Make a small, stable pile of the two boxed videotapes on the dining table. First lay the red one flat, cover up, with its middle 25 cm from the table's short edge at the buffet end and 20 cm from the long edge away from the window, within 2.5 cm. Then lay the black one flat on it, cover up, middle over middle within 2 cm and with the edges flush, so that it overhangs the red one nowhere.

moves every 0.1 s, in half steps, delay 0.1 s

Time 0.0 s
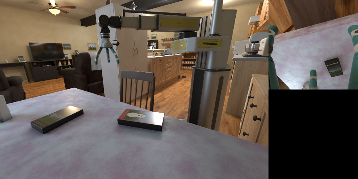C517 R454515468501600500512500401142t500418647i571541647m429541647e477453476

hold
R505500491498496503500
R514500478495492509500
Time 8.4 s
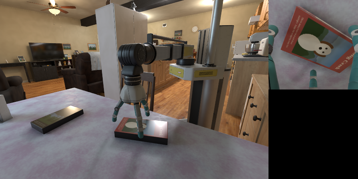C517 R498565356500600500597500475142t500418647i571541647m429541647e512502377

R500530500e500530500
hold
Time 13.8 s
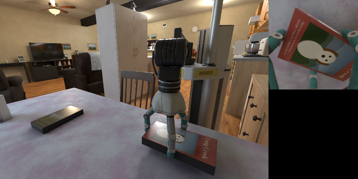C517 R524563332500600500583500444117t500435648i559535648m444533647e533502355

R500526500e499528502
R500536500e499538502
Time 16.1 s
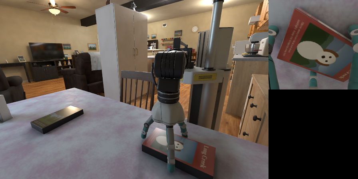C517 R524570332500600500583500444142t500419647i571541647m429541647e533509355

R500454500e502458501
R500452500e502456501
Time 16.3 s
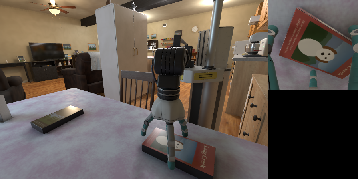C517 R524567332500600500583500444142t500419647i571541647m429541647e533505355

R500458500e502458501
R500472500e502472501
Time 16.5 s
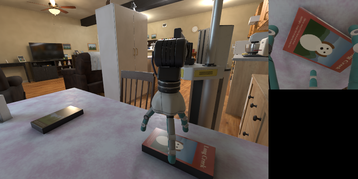C517 R524562332500600500583500444142t500419647i571541647m429541647e533500355

hold
hold
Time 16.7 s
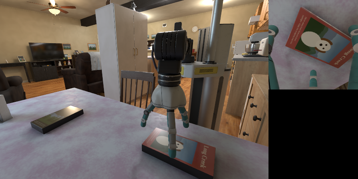C517 R524559332500600500583500444142t500419647i571541647m429541647e533497355

hold
hold
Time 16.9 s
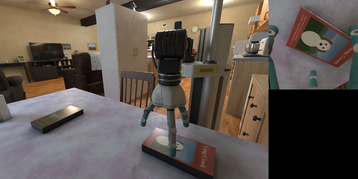C517 R524558332500600500583500444142t500419647i571541647m429541647e533497355

R485500509496506502500
R468498518492514505500
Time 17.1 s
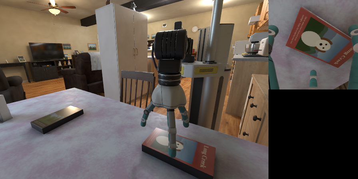C517 R524559332500600500583500444142t500419647i571541647m429541647e533497355

R445498532487522506500
R426496541481528507500
